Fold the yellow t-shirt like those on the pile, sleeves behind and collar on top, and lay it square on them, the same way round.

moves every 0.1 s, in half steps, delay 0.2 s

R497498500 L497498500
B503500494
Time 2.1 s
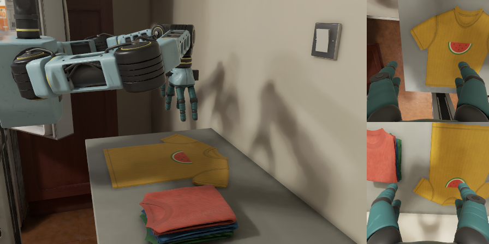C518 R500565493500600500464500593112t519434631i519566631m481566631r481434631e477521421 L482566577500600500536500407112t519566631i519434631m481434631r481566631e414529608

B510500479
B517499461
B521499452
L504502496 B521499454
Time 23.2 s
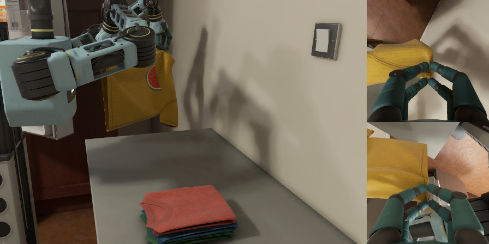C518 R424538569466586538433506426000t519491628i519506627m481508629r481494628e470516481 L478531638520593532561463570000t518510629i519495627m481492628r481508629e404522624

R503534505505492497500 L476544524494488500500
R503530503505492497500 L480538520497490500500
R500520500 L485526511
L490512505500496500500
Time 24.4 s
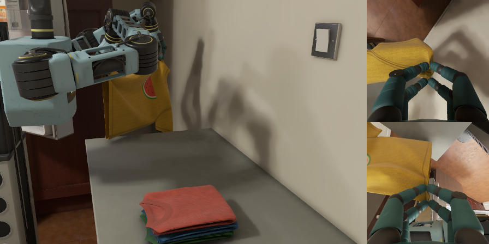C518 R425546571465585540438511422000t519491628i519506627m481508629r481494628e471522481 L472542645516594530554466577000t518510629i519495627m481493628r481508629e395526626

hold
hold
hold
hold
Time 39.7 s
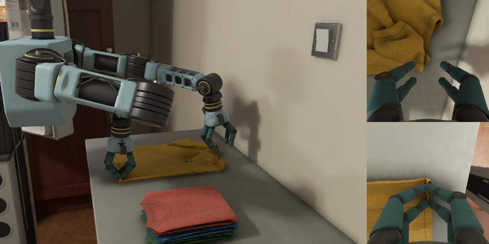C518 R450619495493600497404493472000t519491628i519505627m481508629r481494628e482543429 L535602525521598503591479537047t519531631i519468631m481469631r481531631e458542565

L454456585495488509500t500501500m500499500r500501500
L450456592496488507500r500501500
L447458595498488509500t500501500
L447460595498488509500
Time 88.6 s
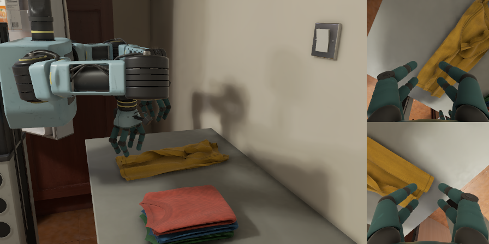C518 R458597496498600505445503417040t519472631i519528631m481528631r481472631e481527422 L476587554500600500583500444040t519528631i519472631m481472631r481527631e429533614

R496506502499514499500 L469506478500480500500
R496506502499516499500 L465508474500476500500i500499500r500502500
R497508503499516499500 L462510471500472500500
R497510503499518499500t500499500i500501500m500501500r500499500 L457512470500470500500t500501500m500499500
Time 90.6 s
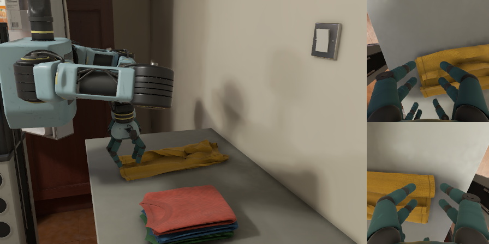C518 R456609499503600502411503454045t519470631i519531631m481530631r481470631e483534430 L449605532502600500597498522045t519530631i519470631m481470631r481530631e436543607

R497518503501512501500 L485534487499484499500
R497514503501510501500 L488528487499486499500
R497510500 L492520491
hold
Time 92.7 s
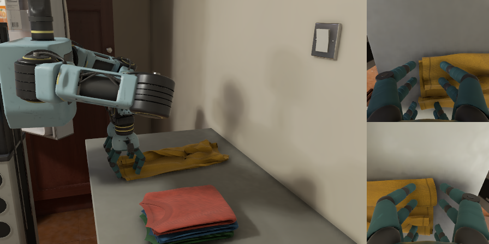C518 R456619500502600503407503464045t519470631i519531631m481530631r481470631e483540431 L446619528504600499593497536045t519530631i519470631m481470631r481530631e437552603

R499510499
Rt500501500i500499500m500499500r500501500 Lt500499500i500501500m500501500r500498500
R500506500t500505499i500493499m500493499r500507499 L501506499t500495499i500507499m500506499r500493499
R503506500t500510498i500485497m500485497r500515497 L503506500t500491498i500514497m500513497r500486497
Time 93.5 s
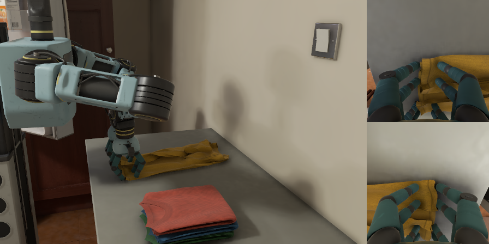C518 R456621500502600503407503464024t519479629i519519629m481518629r481481629e483541432 L447621527505600499593496536026t519523629i519481629m481480629r481520629e438553603

R501498501t500502501i500498501m500495499r500506499 L501500501t500497500i500503500m500506498r500494498
R503500500t500496503i500508504m500504503r500496502 L501500501t500503503i500494504m500497502r500503503
R504500501t500492504i500514506m500511505r500489504 L504500501t500508504i500487506m500490504r500511505
Rt500493504i500513506r500490505 L504502501t500506504i500488506m500491505r500510505
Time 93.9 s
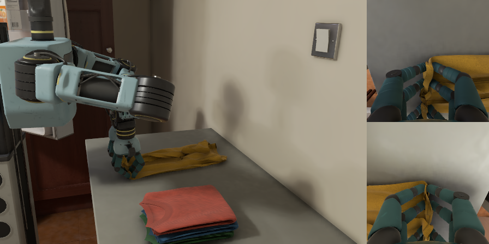C518 R457622500502600503407503464001t519488627i519506625m481509626r481491627e483541432 L447622528504600499593497536002t519512627i519494625m481490626r481509626e437553603

R504502501t500494503m500510504r500490504 L504502501t500507503i500489504m500492504r500510504
R504502501i500503502m500503502r500494503 L503504503t500504502i500497501r500505502
R504504501t500505499i500490497m500489497r500508498 L504504504t500496499i500512496m500511496r500490497
R504504501t500513495i500479491m500477490r500520492 L506506503t500488495i500524490m500523490r500478491
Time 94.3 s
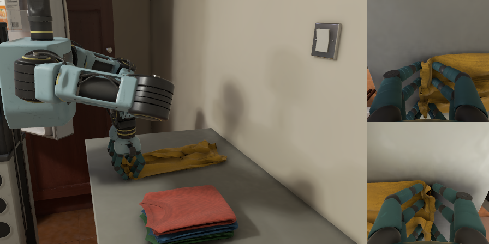C518 R457621500502600503407504464019t519483631i519517631m481519631r481483630e483541432 L448621528504600499593496536019t519516630i519481631m481481631r481517631e437553603

R504506501t500521490i500469483m500467482r500530484 Lt500481491i500533482m500533482r500469483
R503504500t500519490i500473483m500472483r500528483 L501504501t500483492i500527484m500527484r500473484
R501502501i500476486r500526485 L500502500t500484493i500524486
Rt500516492 L501502501
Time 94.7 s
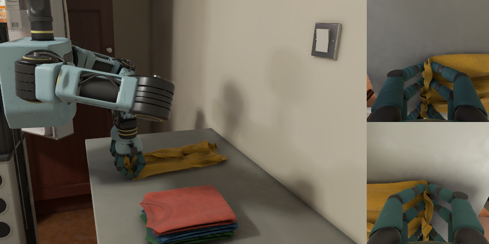C518 R458622501502600503407503464000t519490628i519507627m481508628r481491628e483541432 L449621528504600499593496536002t519511628i519493627m481490628r481508628e437553603

R503502500
R503502500 L503502503i500524485
Rt500517492m500474484 Lr500474484
R501502501
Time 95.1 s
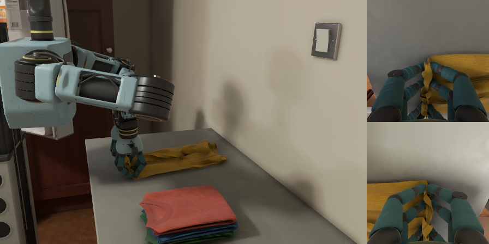C518 R459622501502600503407503464000t519490628i519506627m481508628r481492628e483541432 L450621528504600499593497536001t519510628i519493628m481490628r481508628e437552603

hold
Ri500476485r500526484 Lt500484492
Rm500473484
hold
hold
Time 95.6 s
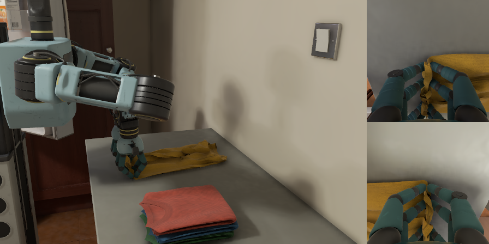C518 R459621501502600503407503464000t519490629i519506628m481508628r481491628e483541432 L450621529504600499593497536001t519510628i519493628m481490628r481508628e437552604

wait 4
R500492500 L500492500
R500482500499500504500 L500484500500500503500
R500472500 L500472500499500504500
R500466500497500506500 L499466499497500506500
R500460500497500506500 L499460499496500507500
R500456500496500507500t500517491 L499456501496500507500
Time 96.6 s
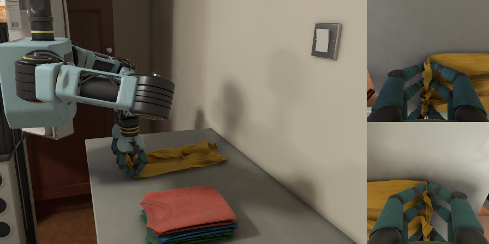C518 R460619501501600503407502464000t519490629i519506628m481508628r481491629e483540431 L450619529503600499593498537001t519510628i519493628m481490628r481508628e437551604

R501452501498500509500 L500452503496500507500m500526484e500470508
R504448501498500509500 L501448501496500507500e502470507
R504446501498500509500 L501444501498500509500
R503442500496500507500 L501442499498500509500
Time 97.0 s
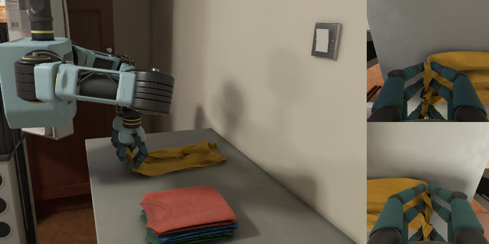C518 R460611501496600501407497464000t519490628i519506628m481508629r481491629e483536429 L450611529498600496593503537001t519510628i519493628m481490628r481508628e437546606

R501440501495500509500e500468500 L501440501498502509500i500525485e500486500
R501438501495500509500 L501438501498502509500e500476506
R503436503496500510500 L501436501496500510500e500474506
R504436501496498510500 L501436501496500510500e502470504
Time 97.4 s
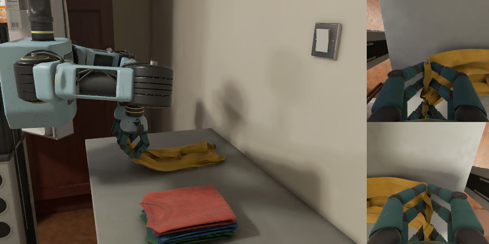C518 R461601501491600499407492464000t519490628i519506628m481508629r481491629e483531429 L451601529493600495593508536001t519510628i519493628m481490628r481508628e437543606

R504434501496500510500 L503434500496500510500
R504434501496500507500 L504434501498500509500
R503434503496500507500 L504434501498500509500
R503434503498500509500 L504434501498500509500
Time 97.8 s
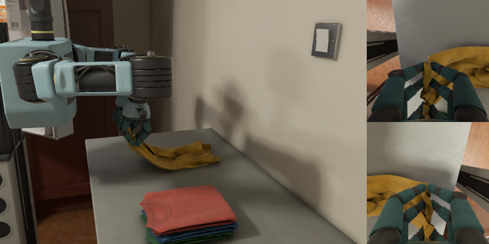C518 R461592502486599498408487464000t519490628i519506628m481508629r481491629e482528428 L451592529489599493592513536001t519510628i519493628m481490628r481508628e437539607

R504436501498498509500 L503436500496502507500m500527484
R504438501496500507500 L504438501496500507500
R504442501496500507500 L504442501496500507500
R501446501496500507500 L504446501498500509500
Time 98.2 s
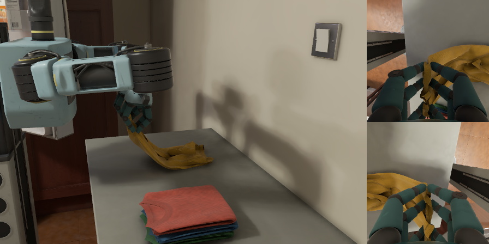C518 R462581502482598496409482464000t519490628i519506628m481508629r481491629e482524429 L452580530484598491592518535001t519510628i519493628m481490628r481508628e438535607

R501450501497500506500 L503450503
R501456501497500506500 L501456501499500504500
R500470500 L500470500
L499484499499500501500
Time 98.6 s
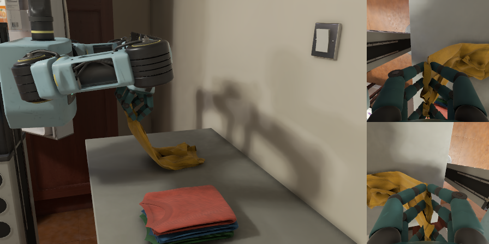C518 R463570502478597494409477464000t519490628i519506628m481508629r481491628e482520430 L453570530480597489591523535001t519510628i519493628m481490629r481508628e439531606

R499494499
hold
hold
hold
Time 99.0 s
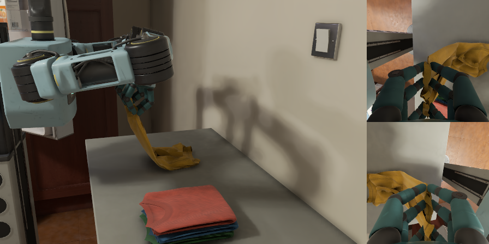C518 R463567502476597493410476464000t519490628i519506628m481508629r481492628e481519430 L453567530479597489591524535001t519510628i519493628m481490629r481508628e439530606

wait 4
R499508501 L499508501
R500516506 L499518504
R502524507 L500526508500500503500
R503528508499500501500 L502528510
R505532510 L506530511
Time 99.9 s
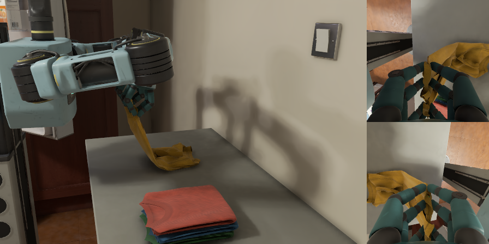C518 R463569503476597493410475464000t519490628i519506628m481508629r481492628e482520431 L453570531478597489591524535001t519510628i519493628m481490629r481508628e438531607

R508534512500500503500 L506532511499500501500
R511534512500500503500 L509534511
R512534513 L512534513499500501500
R515534511499500501500 L515534513499500501500
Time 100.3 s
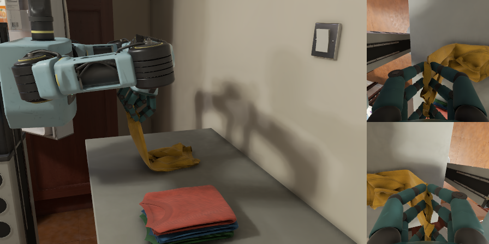C518 R465575505475596493410474465000t519490628i519506628m481508629r481492628e483523433 L455575533477597488590526535001t519510628i519493628m481490629r481508628e437534608

R518532510499500501500 L516532512500500503500
R520532510 L520530510500500503500
R525530511500500503500 L526530510
R530528511 L532528512499500501500
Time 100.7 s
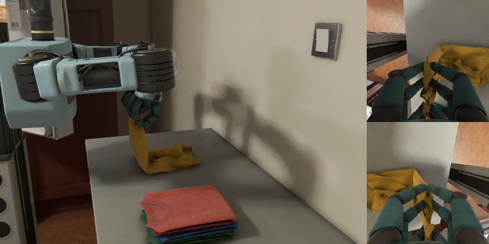C518 R468580507473596492411472465000t519490628i519506628m481508629r481492628e483525435 L457580535475596488590528535001t519510628i519493628m481490629r481508628e436536609

R536526514500500503500 L535526515499500501500
R538526515 L538526515499500501500
R540524515499500501500 L539524516499500501500
R540526515499500501500 L540524515499500501500
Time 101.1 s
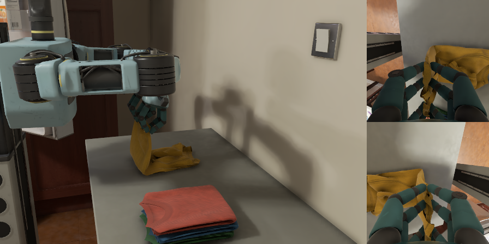C518 R474586510471595492411470465000t519490628i519506628m481508629r481492628e484529438 L464586537473596487589530534001t519510628i519493628m481490629r481508628e436539608

R540526515 L539524516500500503500
R538526515 L538526515
R536526514500500500500 L536526514
R533526514 L536526514
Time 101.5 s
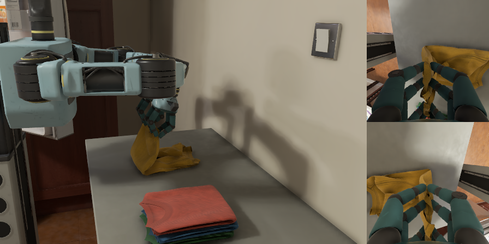C518 R481590512470595491412469465000t519490628i519506628m481508629r481492628e484531442 L471590540472595486589531534001t519510628i519493628m481490629r481507628e438541606

R532524512 L533526514
R532524512 L532524512
R530524511 L529524513
R529522510 L526522510
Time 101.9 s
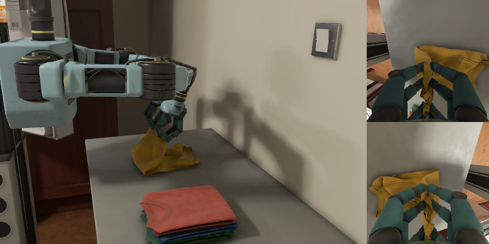C518 R487595515470595491412468465000t519490628i519506628m481508629r481492628e484533446 L477595542471595486589532534001t519510628i519493628m481490629r481507628e439542605

R525520509 L525522509
R522518509 L522518509
R519516506 L520516507
R513512504
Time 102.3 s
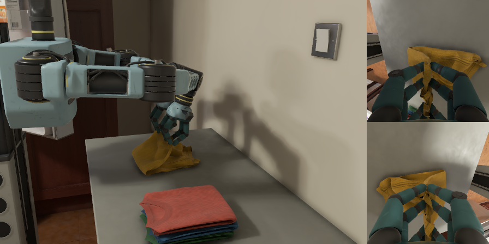C518 R491598516470595491412469465000t519490628i519506628m481508629r481492628e484535449 L481598544471595487589531534001t519510628i519493628m481490629r481507628e440543603

L506504503
hold
L499500499
hold
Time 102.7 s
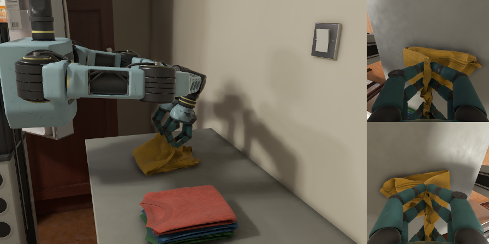C518 R494600517470595491412469465000t519490628i519506628m481508629r481492628e483536451 L483600545472595487589531534001t519510628i519493628m481490629r481507628e441544602

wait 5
R499498499
hold
R501500499 L500502500
R503506500499500501500 L503506500499500501500
R504512501 L506512503
R509516502499500504500 L509516502497500503500
R510518504499500504500 L510518504499500504500
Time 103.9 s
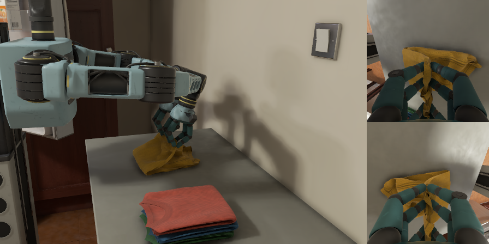C518 R494600517470595491412469465000t519490628i519506628m481508629r481492628e483536452 L484600545472595486589531534001t519510628i519493628m481490629r481507628e441544602

R510520504499500504500 L512520505497500506500
R512522505499500504500 L510522507497500506500
R513524506497500506500 L512524508
R513524506497500506500 L513524506499500504500
